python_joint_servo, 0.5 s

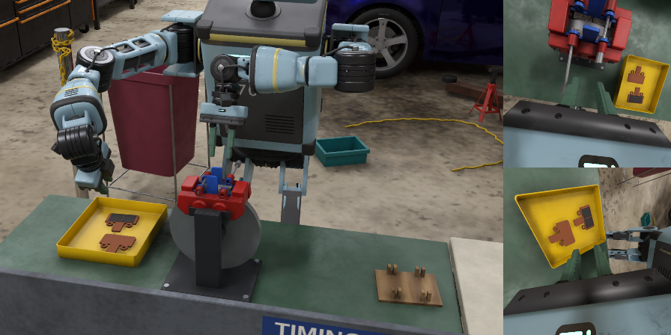R joints 112 30 -111 54 -64 109 -68, 517 -314 205, -57 -1 -82, -82 -1 57, 26. L joints 121 8 -94 108 79 -87 100, 429 -39 282, 36 -1 -93, -1 -100 0, 32. Torso joints 461. Base. Camera 1724 270 932, -87 -15 -46, -19 98 2
right.servo_j([1.960, 0.525, -1.931, 0.936, -1.120, 1.897, -1.195])
right.gripper.move(0.026)
left.servo_j([2.107, 0.142, -1.644, 1.882, 1.376, -1.526, 1.745])
left.gripper.move(0.032)
torso.move(0.461)
base.move(0.000, 0.000, 0.000)

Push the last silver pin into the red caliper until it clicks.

right.servo_j([1.955, 0.522, -1.932, 0.931, -1.121, 1.895, -1.198])
left.servo_j([2.084, 0.228, -1.721, 2.103, 1.253, -1.527, 1.898])
torso.move(0.462)
